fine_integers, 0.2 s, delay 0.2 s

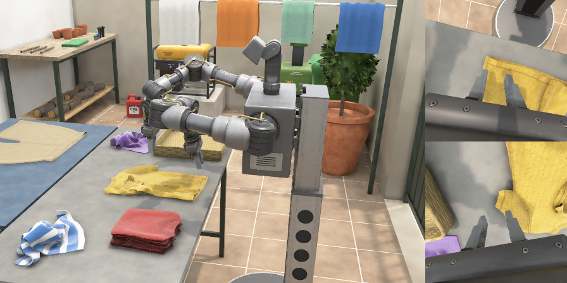R 596 -201 98, 0 1 -100, 0 100 1, 34. L 348 -114 82, -24 -12 -96, -2 99 -12, 32. Base. Camera -21 1690 923, 16 -92 -37, -98 -18 1
59632,-20052,9810,-27,31374,108,3423,34813,-11358,8241,74,-28944,1753,3151,0,0,0

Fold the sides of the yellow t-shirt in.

59332,-19357,8908,-118,31357,-7,3423,33532,-12933,7115,67,-28804,1574,3151,-21,0,0
